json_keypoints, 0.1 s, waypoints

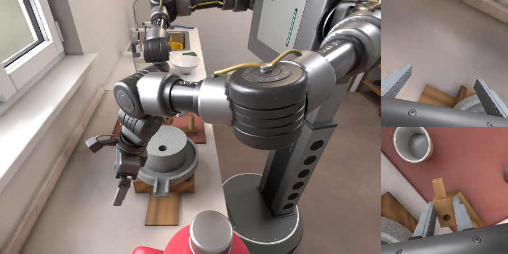R 500 -103 94, 0 0 -100, -57 -82 0, 29. L 667 260 174, 40 0 -92, 0 -100 0, 110. Base. Camera 574 677 659, -19 -76 -62, -97 23 0
{"right": {"points": [500.2, -103.3, 213.7, 513.8, -82.6, 93.8, 486.0, -123.0, 93.7]}, "left": {"points": [619.1, 259.7, 283.5, 667.3, 195.1, 173.4, 667.3, 325.1, 173.8]}, "base": [0.0, 0.0, 0.000]}

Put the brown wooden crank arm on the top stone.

{"right": {"points": [500.1, -99.7, 217.3, 504.5, -90.7, 97.3, 494.9, -108.4, 97.3]}, "left": {"points": [618.8, 260.6, 283.5, 666.8, 195.4, 173.6, 667.5, 325.4, 173.7]}, "base": [0.0, 0.0, 0.001]}
